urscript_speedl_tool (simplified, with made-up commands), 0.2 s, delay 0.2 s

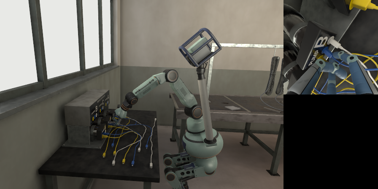R -204 549 1255, -55 83 3, 83 55 -6, 20, tips 0 29 102, 9 10 146, -8 10 145. Base. Camera 599, 1 24 97, 100 -3 0

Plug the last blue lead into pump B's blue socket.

speedl(in_tool([0.000, 0.021, -0.005, -0.29, 0.01, 0.01]), a=5)
rq_move(221)
set_thumb([0.000, 0.000, 0.000])
set_index([0.000, 0.000, 0.000])
set_middle([-0.010, -0.015, 0.004])
set_base([0.000, 0.000, 0.00])
